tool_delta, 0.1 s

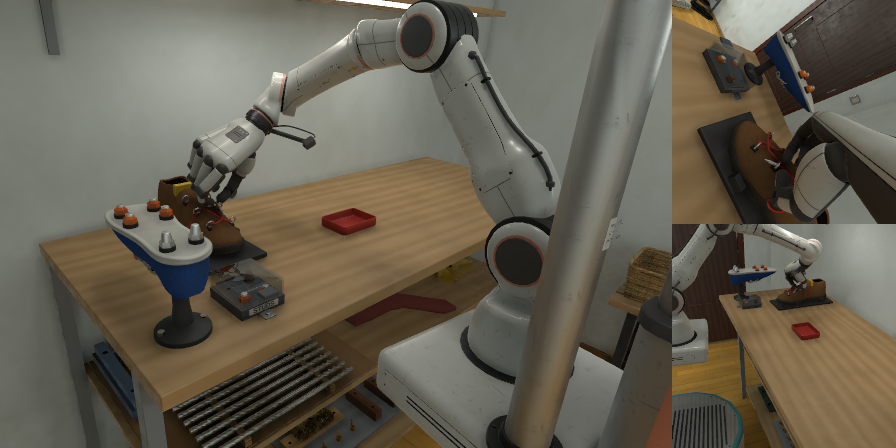R -256 348 950, -41 91 10, -44 -10 -89, 4, tips 24 48 155, 25 85 157, 9 61 106, -14 57 93, -31 55 84. Base. Camera 445, 2 37 93, 100 -4 0

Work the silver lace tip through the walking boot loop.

R500500498500500500501t500501500i500500500m500500500r500500500l501501499 B500500500
